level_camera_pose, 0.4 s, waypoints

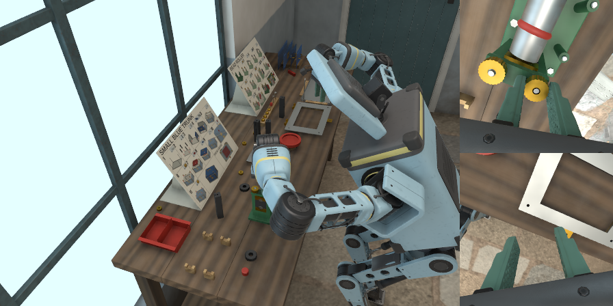R 352 877 1482, -1 100 0, -26 0 97, 42. L 71 931 942, 0 100 1, 98 0 -19, 26. Base. Camera 1083, -4 62 78, 100 7 0
R588719621499600500474500597042 L518733486500600501598500481026 B500500500

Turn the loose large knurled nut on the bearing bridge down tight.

L518733486500600501571501429015
